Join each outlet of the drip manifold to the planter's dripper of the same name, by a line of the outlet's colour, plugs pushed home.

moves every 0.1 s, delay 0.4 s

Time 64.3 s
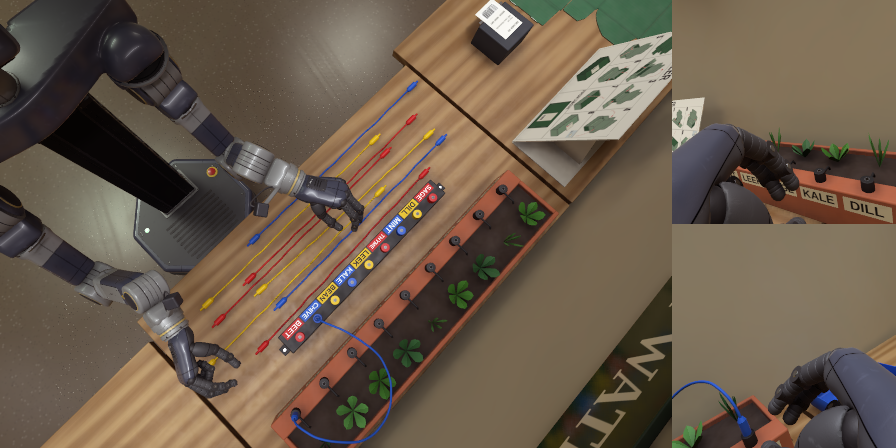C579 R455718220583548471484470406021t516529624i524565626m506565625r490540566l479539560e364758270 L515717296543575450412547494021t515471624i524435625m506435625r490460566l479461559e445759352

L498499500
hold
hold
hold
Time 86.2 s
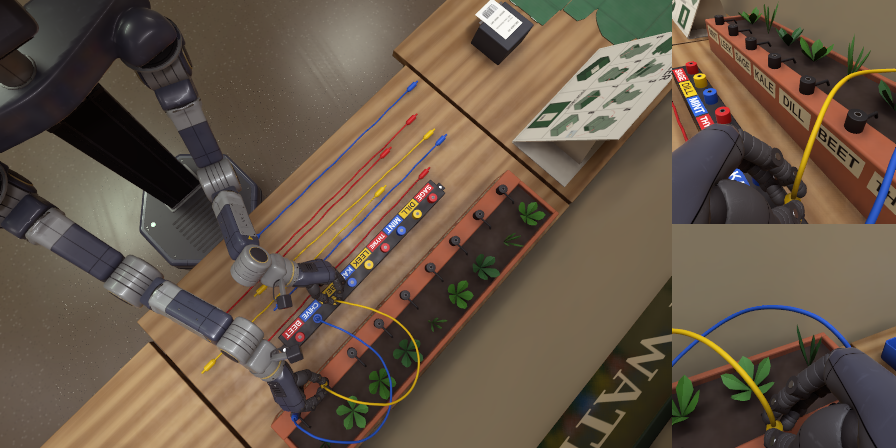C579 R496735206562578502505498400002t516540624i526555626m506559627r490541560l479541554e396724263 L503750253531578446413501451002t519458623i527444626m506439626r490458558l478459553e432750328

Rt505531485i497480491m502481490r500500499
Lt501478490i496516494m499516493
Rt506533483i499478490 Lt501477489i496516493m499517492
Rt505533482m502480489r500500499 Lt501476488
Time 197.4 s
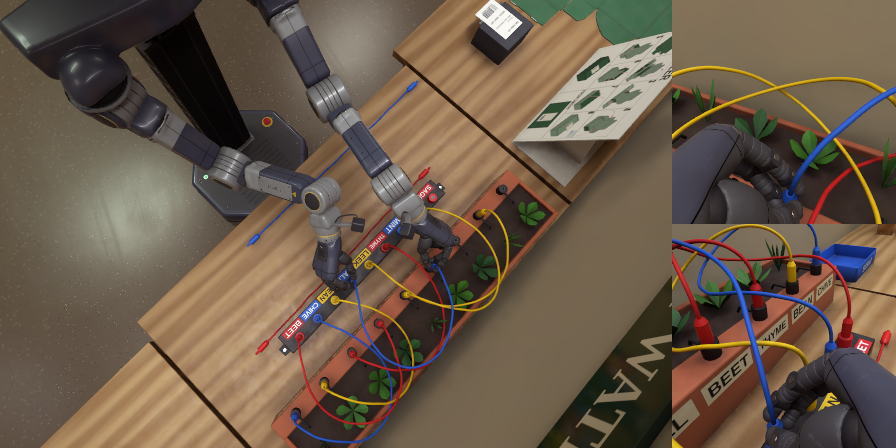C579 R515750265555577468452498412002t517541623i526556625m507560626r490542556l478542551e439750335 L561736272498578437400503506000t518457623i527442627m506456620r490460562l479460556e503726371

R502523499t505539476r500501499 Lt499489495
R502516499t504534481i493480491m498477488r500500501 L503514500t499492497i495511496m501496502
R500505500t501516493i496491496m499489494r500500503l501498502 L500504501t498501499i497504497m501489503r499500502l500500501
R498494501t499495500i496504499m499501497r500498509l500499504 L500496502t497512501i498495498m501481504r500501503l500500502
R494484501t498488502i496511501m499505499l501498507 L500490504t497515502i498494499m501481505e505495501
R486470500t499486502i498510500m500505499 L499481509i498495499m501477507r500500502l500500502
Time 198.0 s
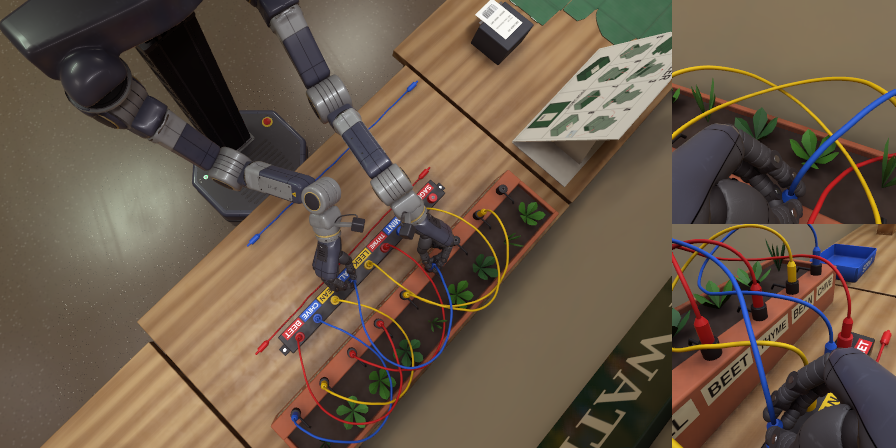C579 R515750265554578469452499412002t517541623i527556625m507560627r490543556l478542551e439750335 L561736272498578438400502506000t518457623i527442627m505456621r490459562l479460556e503726371

R479459498t499490502i499507501r500500502 L499472512i498498499m501477507r500500502
R474458490497499499500t500497500i499502500m500501500r500499501l500500502 L497471512500501499500t500502500i498499499m500490502l500501501
R470462481493497499500 L496472512502502498500i499500500m500501500
R468469475488494499500i500499500 L493473512504504497500m500505499
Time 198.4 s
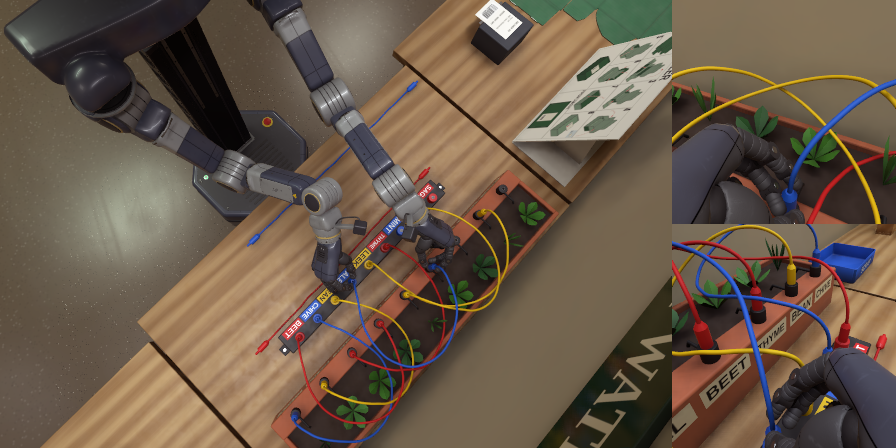C579 R512743264553580471452500412017t515532624i524563625m506564625r490541565l479539558e441748334 L561733273497580440400500505017t515469624i525435626m506440624r490460565l479460558e504725371

R468474471483491499500 L491474512506506495500i500501500
R468479468480489500500 L488478514507507494500
R467483466479487502500 L484481515508508495500m500501500
R467486466481487504500 L481488515509509495500
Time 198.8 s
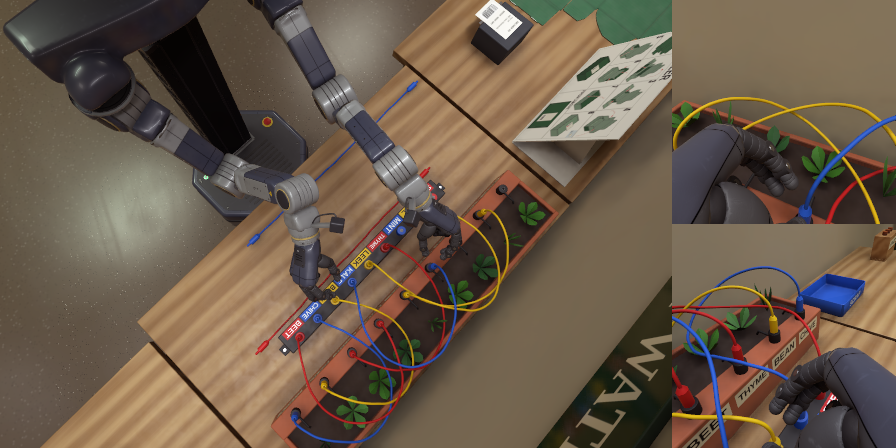C579 R500726257555576466456491410021t515529624i523565625m506565625r490540566l479539559e439748329 L559720279497582442400503508022t515471624i523434625m506433626r490460566l479461559e506723371

R467489465483487507500 L479495516509509495500
R471493470486489508500e474505484 L482501515508507497500
R478495478490492506500 L488504511506505498500
R487498488494495504500 L493504507503503499500
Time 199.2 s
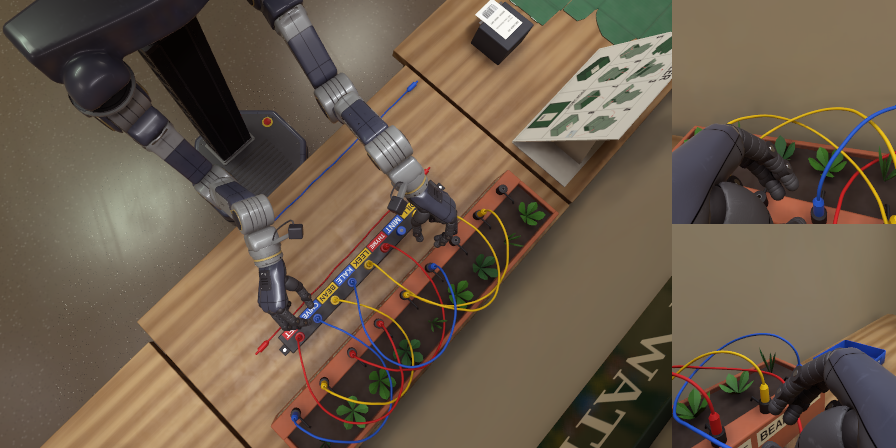C579 R485718241560566456475463411021t515529624i524565625m506565625r490540566l479539560e426755325 L553712285499588453403510521021t515471624i523435625m506435625r490460566l479461559e507722371

R495500497
hold
R500499502 L500500502
hold
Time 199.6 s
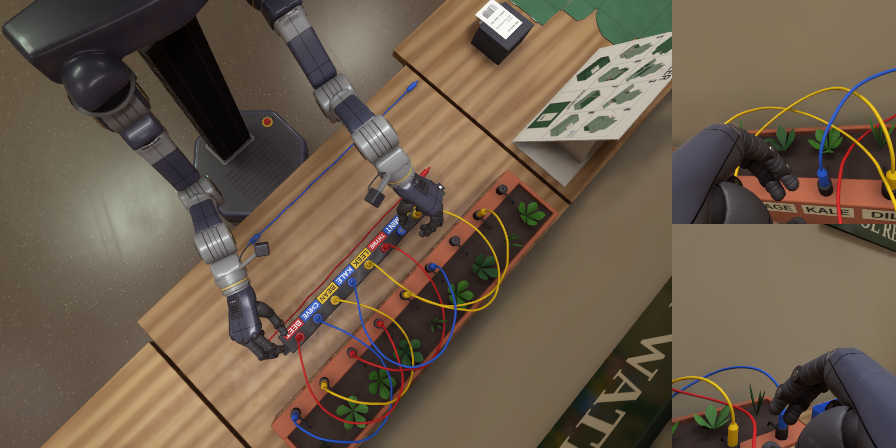C579 R475715231560565453491448415021t515529624i524565625m506565625r490540566l479539560e417756319 L547713290499592461405512530021t515471624i523435625m506435625r490460566l479461559e506725372

hold
hold
R501500502 L500501501
hold
hold
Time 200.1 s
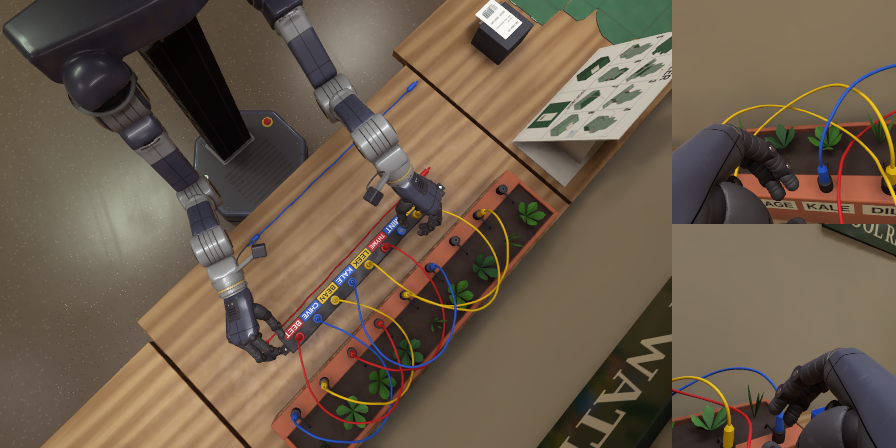C579 R475716231560565453491447415021t515529624i524565625m506565625r490540566l479539560e417756319 L547714290499592461405511530021t515471624i523435625m506435625r490460566l479461559e507725372

hold
L499499501 B500501500
B500509500
B500523500
B500537500
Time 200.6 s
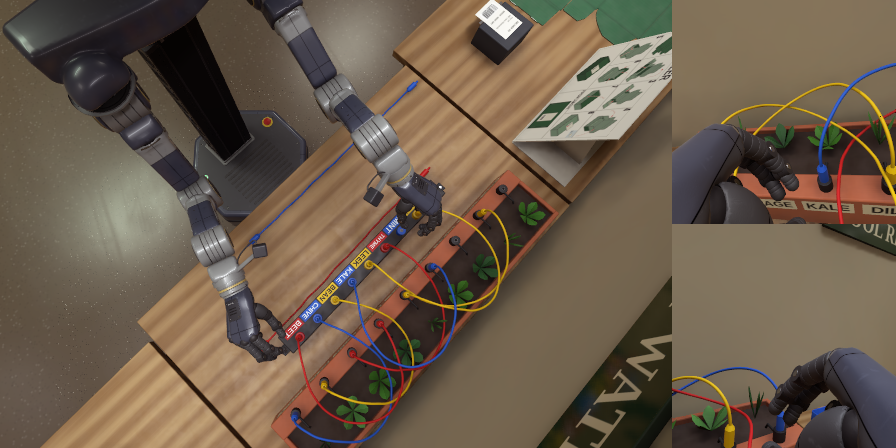C579 R475716231560565453491447415021t515529624i524565625m506565625r490540566l479539560e417756319 L547714290499592461405511530021t515471624i523435625m506435625r490460566l479461559e506725372

B500548500
B500555500
B500557500
B500554500
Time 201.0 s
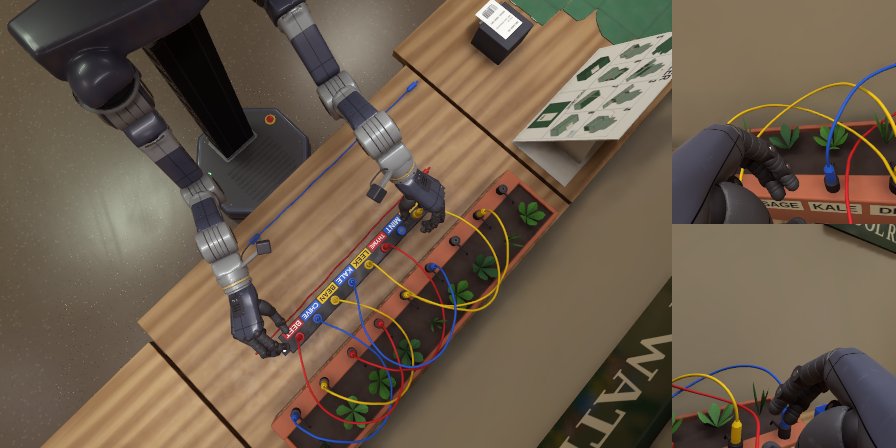C579 R481716236560565453491448415021t515529624i524565625m506565625r490540566l479539560e424756326 L553714295499592461405512530021t515471624i523435625m506435625r490460566l479461559e513725379

B500547500
B500537500
B500524500
hold
